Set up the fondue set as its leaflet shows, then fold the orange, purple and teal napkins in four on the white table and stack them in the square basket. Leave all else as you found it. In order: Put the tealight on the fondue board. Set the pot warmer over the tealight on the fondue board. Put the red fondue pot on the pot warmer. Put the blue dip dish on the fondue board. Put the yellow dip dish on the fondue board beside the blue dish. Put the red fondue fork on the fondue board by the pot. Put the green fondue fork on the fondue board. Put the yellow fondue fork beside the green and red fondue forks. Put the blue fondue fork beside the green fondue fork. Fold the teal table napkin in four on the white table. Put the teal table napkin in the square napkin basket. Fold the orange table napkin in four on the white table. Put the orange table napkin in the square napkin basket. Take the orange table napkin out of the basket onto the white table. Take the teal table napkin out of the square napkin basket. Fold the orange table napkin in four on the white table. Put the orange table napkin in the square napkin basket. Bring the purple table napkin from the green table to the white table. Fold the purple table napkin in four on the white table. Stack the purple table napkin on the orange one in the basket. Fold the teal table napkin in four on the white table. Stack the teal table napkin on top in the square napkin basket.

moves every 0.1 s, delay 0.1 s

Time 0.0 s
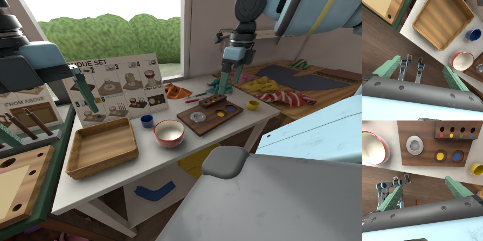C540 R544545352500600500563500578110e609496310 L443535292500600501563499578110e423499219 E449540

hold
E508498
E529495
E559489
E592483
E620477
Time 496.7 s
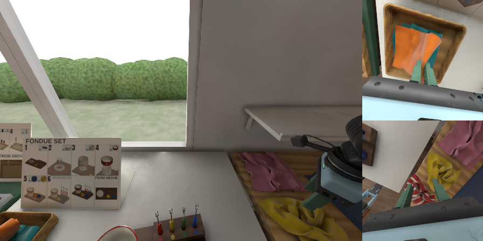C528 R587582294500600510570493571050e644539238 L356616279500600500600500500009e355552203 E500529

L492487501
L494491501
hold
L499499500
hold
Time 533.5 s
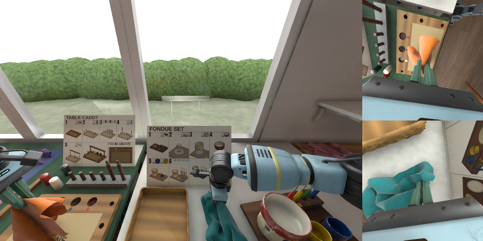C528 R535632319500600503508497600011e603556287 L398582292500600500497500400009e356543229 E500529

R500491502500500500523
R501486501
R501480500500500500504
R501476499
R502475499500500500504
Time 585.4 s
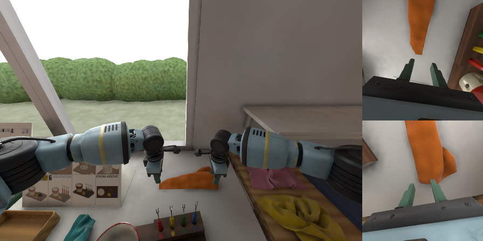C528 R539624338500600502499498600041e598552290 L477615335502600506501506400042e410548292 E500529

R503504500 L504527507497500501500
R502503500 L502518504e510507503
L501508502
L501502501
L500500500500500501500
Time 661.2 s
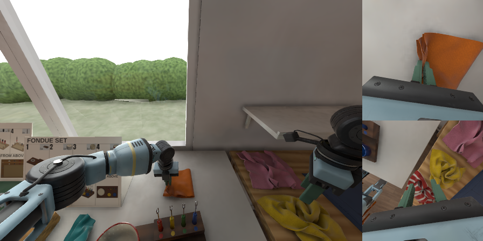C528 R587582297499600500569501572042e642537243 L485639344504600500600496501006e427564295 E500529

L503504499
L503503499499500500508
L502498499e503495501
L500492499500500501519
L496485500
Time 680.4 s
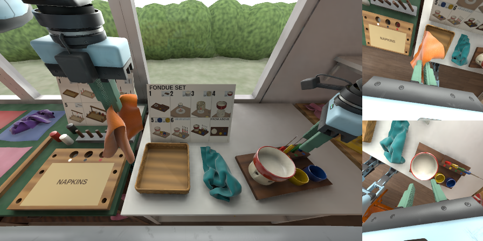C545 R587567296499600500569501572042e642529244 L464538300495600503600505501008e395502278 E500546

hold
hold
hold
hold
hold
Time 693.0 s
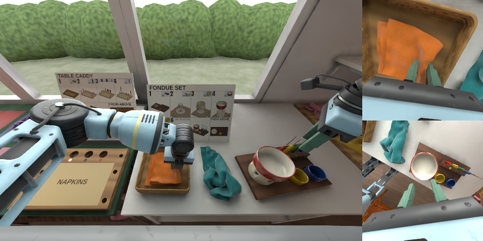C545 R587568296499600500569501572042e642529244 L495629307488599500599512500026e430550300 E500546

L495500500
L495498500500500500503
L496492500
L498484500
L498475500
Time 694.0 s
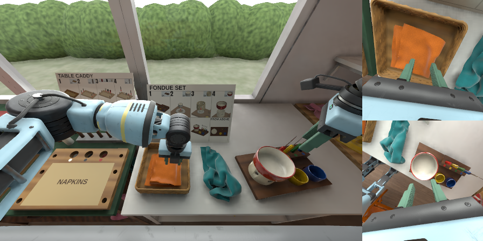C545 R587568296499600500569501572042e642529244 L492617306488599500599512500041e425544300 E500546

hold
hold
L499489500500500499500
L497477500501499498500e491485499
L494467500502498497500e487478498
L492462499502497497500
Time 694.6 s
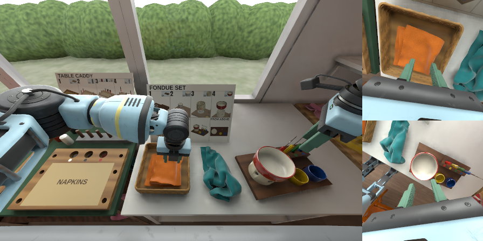C545 R587567296499600500569501572042e642529244 L491611306490599501599510501041e423541299 E500546

L488460499502496496500
L484461499502496496500
L478464499502496497500
L474467499502495498500
L471470500502495498500e468483484
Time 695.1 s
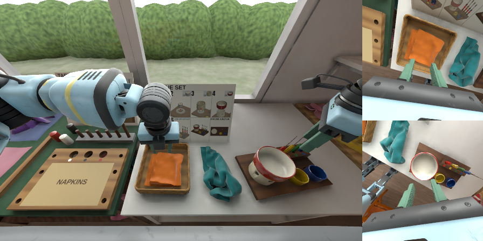C545 R587567296499600500569501572042e642529244 L483590305496600505600503508041e410530295 E500546

L467472500502495498500e467485481
L465476501502495498500e466490479
L464479501502495498500e465494477
L462482501502496499500e466495475
L461483502501497499500
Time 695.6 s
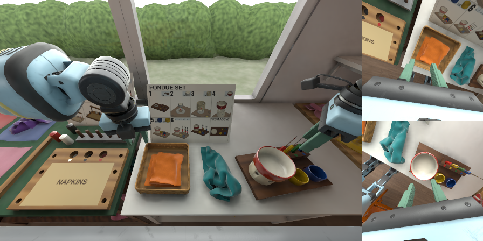C545 R587567296499600500569501572042e643529244 L465576305500600509598499518041e392524285 E500546

L460485502
L459487502
L459489503
L458490504
L458492504
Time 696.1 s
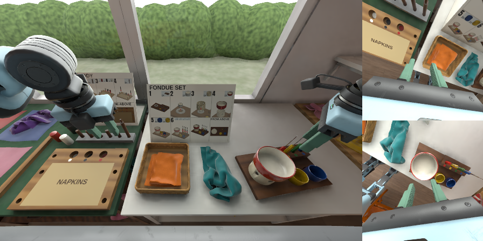C545 R587567296499600500569501572042e642529244 L442569307500600510598498519041e375525270 E500546

L459495504e481504472
L468497503
L479498502
L490500501
hold
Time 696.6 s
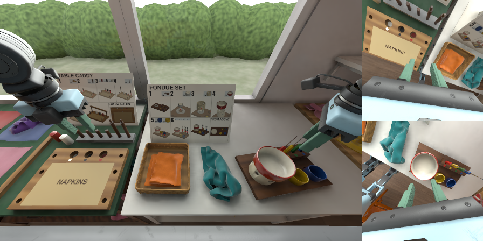C545 R587567296499600500569501572042e643529244 L426567308500600510598498519041e366527257 E500546

hold
hold
L509504501
L518508502500501500500
L526512503499502500500
L530515503499503500500
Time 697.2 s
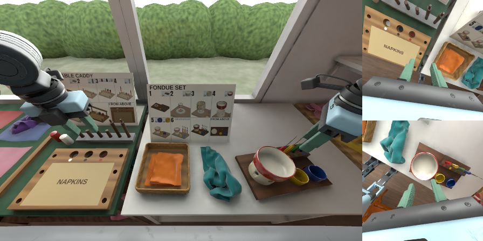C545 R587567296499600500569501572042e643529244 L429569309500600509598498519041e367527260 E500546

L531518503499503499500
L531519502499503499503e517500522
L531520503498503499500
L530521504499503500500
L528524504499503500500
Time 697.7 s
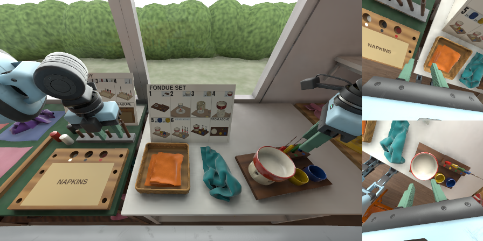C545 R587567296499600500569500572042e642529244 L445578310501600507599498514044e376528272 E500546

L526524505499503499500
L526525505498503499500
L525526506498503499500
L524526506499503499500e522508517
L523527506499503499500e520509515
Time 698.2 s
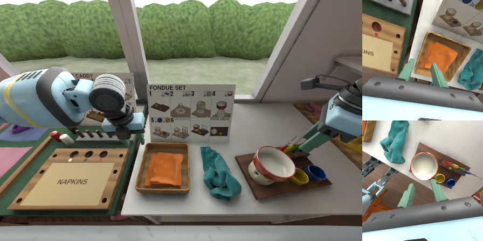C545 R587567296499600500569500572042e643529244 L459590313502600504600498509044e387534283 E500546

L523527507499503499500
L521529506499504500503
L517530505499504500500
L513532504499503499500
L507535502499502499500
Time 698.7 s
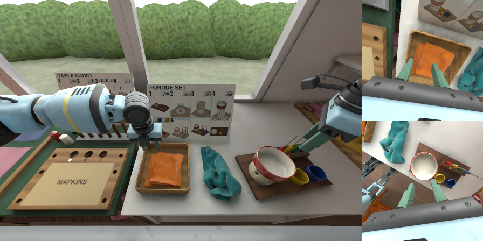C545 R587567296499600500569501572042e642529244 L471607317502600501600498502047e398541291 E500546

L503534500
L500527500
L500518500e502506500
L500509500
hold
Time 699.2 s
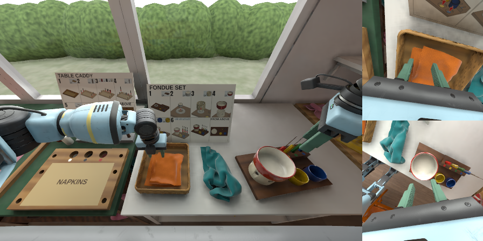C545 R587567296499600500569501572042e642529244 L473623317503600500600497500047e402549292 E500546

hold
hold
L500505500
L500512500
L500515500
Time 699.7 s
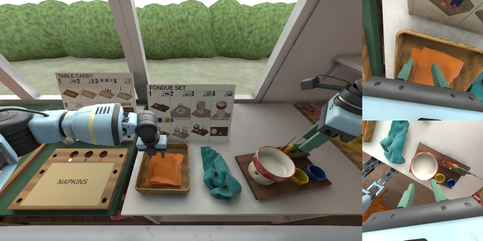C545 R587568296499600500569501572042e642529244 L473625317503600500600497500047e402550292 E500546

L500513500
L500510500
L500507500
L500505500
L500504500
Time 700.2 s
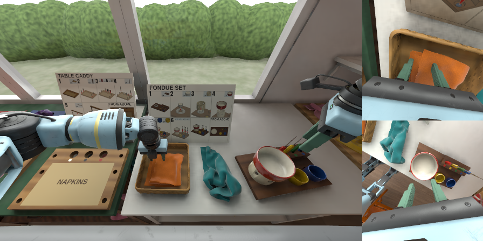C545 R587567296499600500569501572042e642529244 L473631317503600500600497500047e403553292 E500546

L500502500500500500497
hold
hold
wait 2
L498502500500500500497
L497502500500500499490
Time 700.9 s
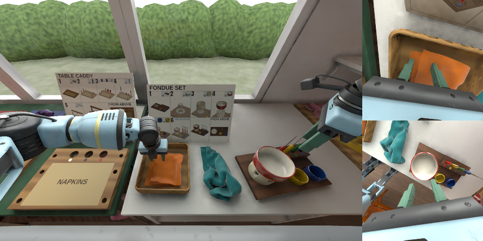C545 R587568296499600500569501572042e642529244 L473631317503600500600497500044e403554292 E500546

L496502500
L497502499500500499497
L497502499
L497502500500500499495
L496502500
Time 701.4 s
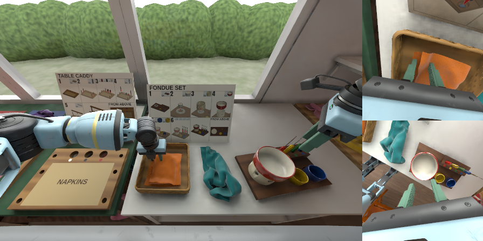C545 R587568296499600500569501572042e642529244 L472631317504600500600496500031e401554291 E500546

L496502500499500499500
hold
hold
L499502499500500500500
hold
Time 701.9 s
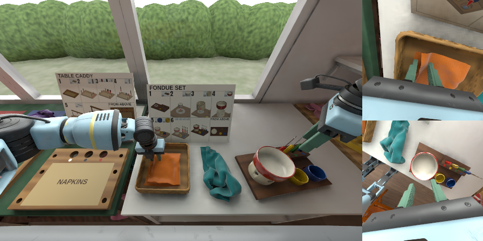C545 R587568296499600500569501572042e642529244 L471631318505600500600495500026e400554290 E500546

hold
L499493500
L499482500500500500503
L499471500501499500500e496482501
L498465498501498501505
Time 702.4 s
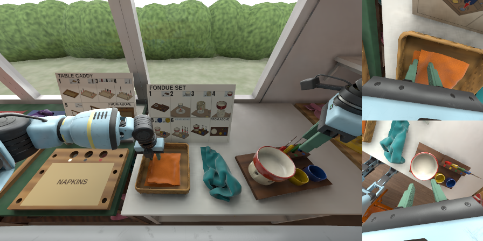C545 R587567296499600500569501572042e642529244 L471628317505600500600495500026e399552290 E500546

L496463497501497501500
L495463496501497501507
L494464494501497502500
L492464494501497502506
L490464494501497501500e490478493
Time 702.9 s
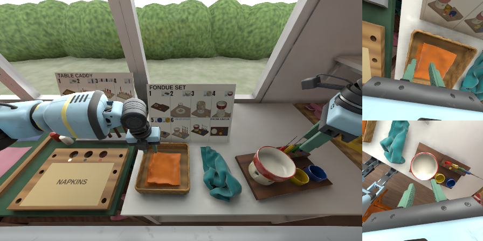C545 R587567296499600500569501572042e643529244 L469608315503600503600496505033e395541289 E500546

L488466494501497501500
L485466495501497501500
L482468496501496501500
L480469496501496501500
L478471495501497500503
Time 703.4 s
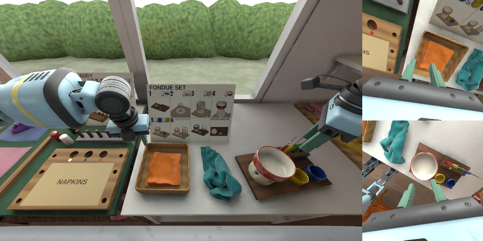C545 R587567296499600500569501572042e642529244 L461589312502600506599498511036e388532283 E500546

L475472495502497500500
L473474496502497501500
L472476496501497501500e482488479
L471478496501496500500e481491477
L469480495501497500500
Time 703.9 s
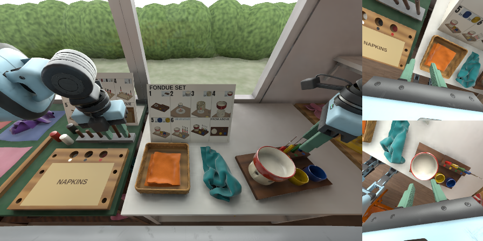C545 R587567296499600500569501572042e642529244 L448575310501600509599498516039e378526273 E500546

L467483494
L466485494500499501500
L467489495
L474493496
L482496498
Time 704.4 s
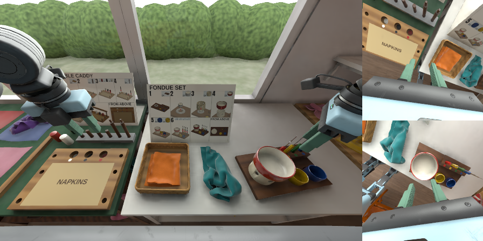C545 R587567296499600500569501572042e643529244 L430566307500600510598498520039e367526260 E500546

L491498499
hold
hold
hold
hold
B500501500
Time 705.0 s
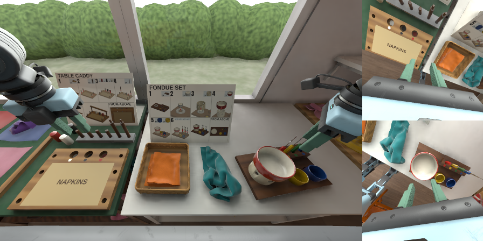C545 R587567296499600500569501572042e642529244 L425565306500600510598498520039e365527256 E500546

B500502500
B500504500
B500505500
B500506500
B500507500
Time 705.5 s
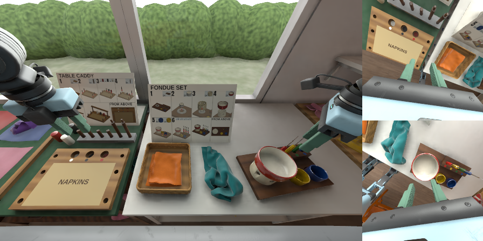C545 R587567296499600500569501572042e643529244 L425565306500600510598498520039e366527256 E500546

B500508500
B500509500
B500510500
B500510500
B500510500
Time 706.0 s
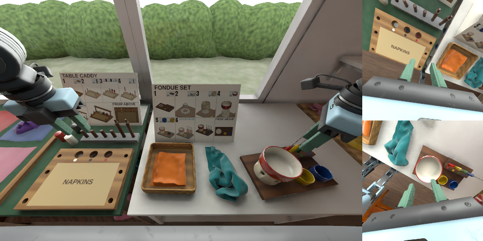C545 R587567296499600500569501572042e643529244 L425565306500600510598498520039e366527256 E500546

B500510500
B500510500
B500511500
B500511500
B500510500
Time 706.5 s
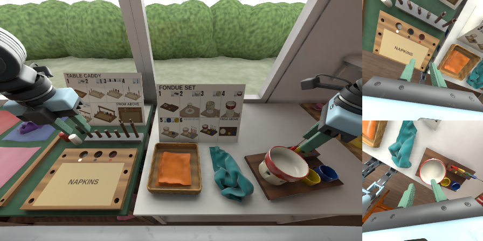C545 R587567296499600500569501572042e643529244 L425565306500600510598498520039e366527256 E500546

B500509500
B500508500
B500508500
B500507500
B500506500
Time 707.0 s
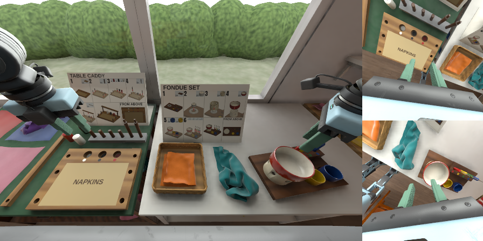C545 R587567296499600500569501572042e643529244 L425565306500600510598498520039e366527256 E500546

B500505500
B500503500
B500502500
hold
hold
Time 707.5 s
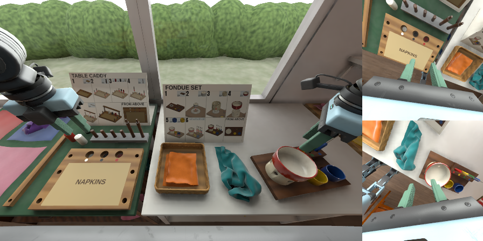C545 R587567296499600500569501572042e643529244 L425565306500600510598498520039e365527256 E500546

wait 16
E504501
E521502
E548504
E580506
E611508
E634510
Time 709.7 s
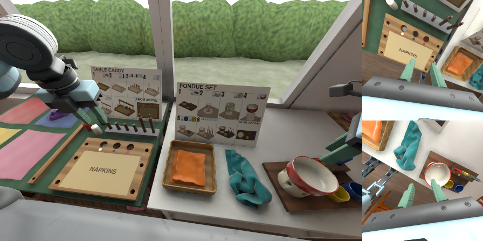C546 R597567281499600500580501560042e643529221 L439564317501600510600498504039e372527278 E509546

E650511
E656511
E652511
E638510
E615509
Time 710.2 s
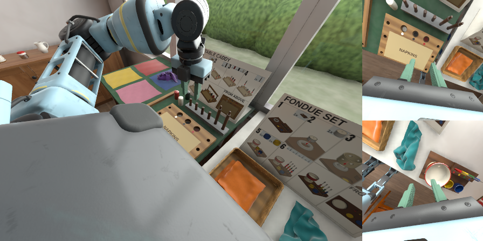C549 R606566200500600501599501487042e597528125 L519563336508600506574498433039e443526355 E554550

E584506
E549504
hold
hold
hold
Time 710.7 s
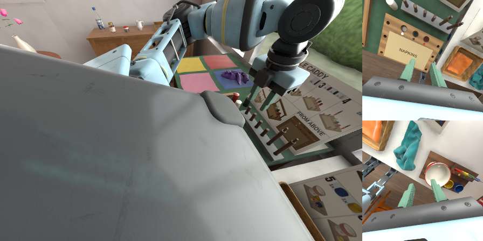C551 R583565159500600501584501446042e544527095 L563563319509600502538498408039e502525369 E579552

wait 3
E499499
E484494
E457486
E423475
E392465
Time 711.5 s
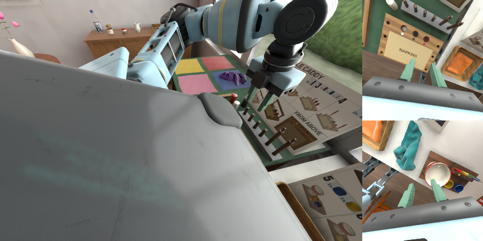C550 R587566163500600501587501450042e550527096 L558563322509600502543498410039e495525368 E576550

E369458
E357454
E359455
E374459
E401468
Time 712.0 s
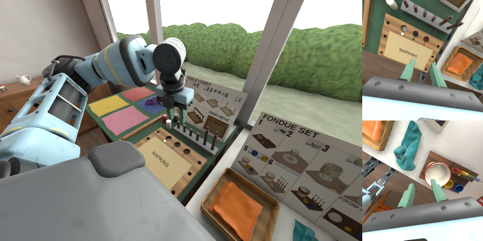C538 R610570227499600500599501514042e622532152 L489568334506600508589498455039e411530332 E538538

E435479
hold
hold
hold
hold
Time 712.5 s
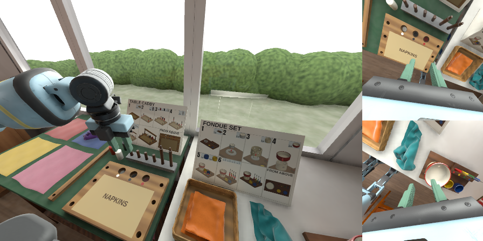C531 R603573264499600500588501548042e641535198 L452570322503600509599498490039e380533292 E517532

hold
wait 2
B494503500
B482508500
B470513500
B465516500
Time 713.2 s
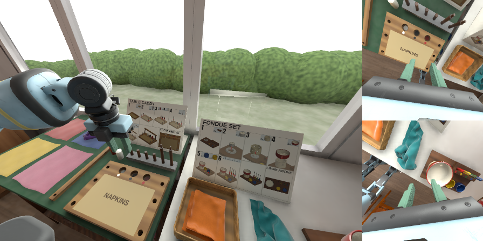C531 R603573264499600500587501549042e641535199 L451571321502600509599499490039e380533292 E517532

B469514500
B482508500
B496504500
B502504500
B502508500
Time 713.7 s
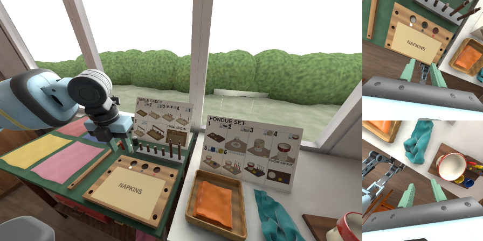C531 R603573264500600501587500548042e641535200 L452570322503599510599498490039e380533292 E517531

B501514500
B500519500
B499523500
B499526500
B500529500
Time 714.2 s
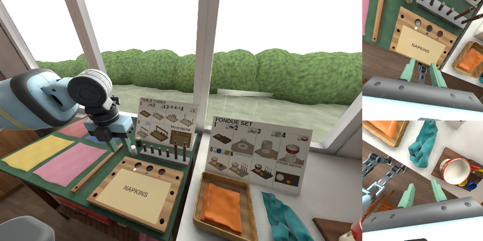C531 R603573264499600500587501548042e642535198 L452570321503600509599498490039e381533291 E517532

B500532500
B500534500
B500536500
B500538500
B500538500
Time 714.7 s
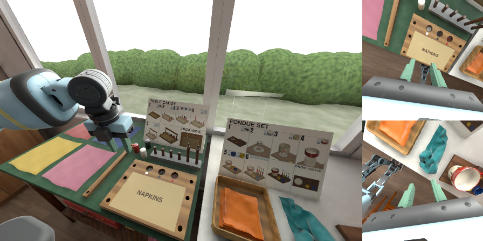C531 R603573264499600500587501549042e643535198 L452570321503600509599498490039e381533291 E517532

B500538500
B500537500
B500536499
B500535499
B500533500
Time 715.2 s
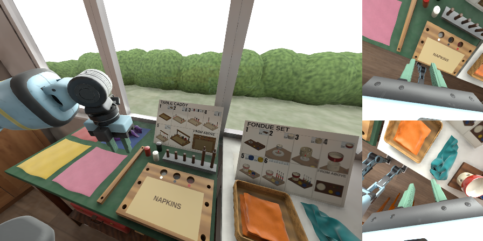C531 R603573264499600500587501548042e641535199 L452570321503600509599498490039e379533291 E517532

B500530501
B500527500
B500524500
B500520500
B500516500
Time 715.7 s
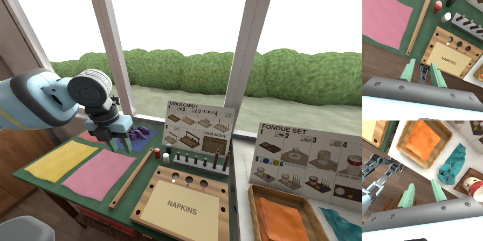C531 R603573264499600500587501548042e642535198 L452570321503600509599498490039e381533291 E517532

B500512500
B500507500
hold
B502503500
B505507500
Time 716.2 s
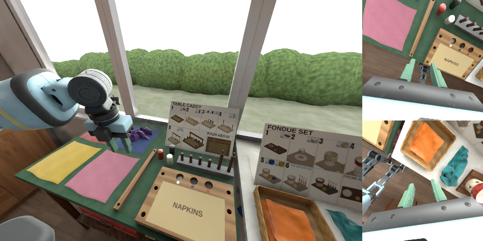C531 R603573264499600500587500548042e641535199 L452570321503600509599498490039e380533291 E517532

B508513500
B510518500
B513523500
B515527500
B518530500
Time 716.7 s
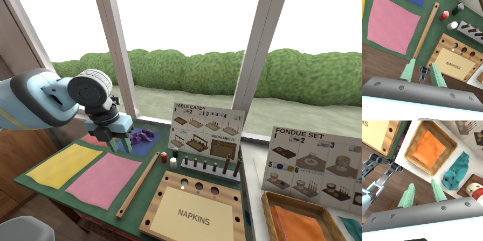C531 R603573264499600500587501549042e642535198 L452570321503600509599498490039e380533291 E517532

B519532500
B520535500
B521537500
B522537500
B522537500
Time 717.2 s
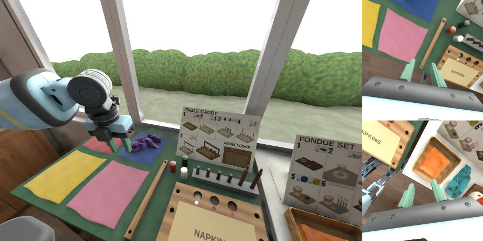C531 R603573264499600500587501549042e643535197 L452570321503600509599498490039e381533290 E517532

B522536500
B521535499
B519533499
B517530500
B516527501
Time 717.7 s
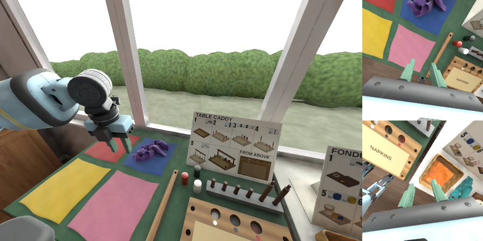C531 R603573264499600500587501548042e642535197 L452571321503600509599498490039e381533290 E517532

B514523500
B511519500
B508514500
B506510500
hold
